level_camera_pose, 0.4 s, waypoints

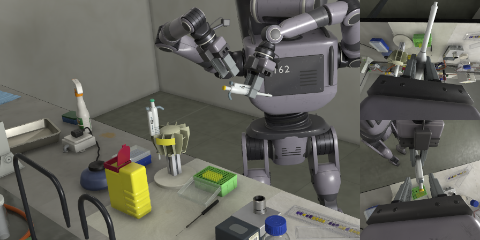R 103 548 1659, 47 88 7, 60 -26 -75, 45. L 167 637 1686, -45 84 -32, 55 -3 -84, 23. Camera 912, -4 39 92, 99 10 0
R526637665547588507560474425045 L542659672455584468555497416023

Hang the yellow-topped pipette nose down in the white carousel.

R534654666 L542659672455583468555497416000
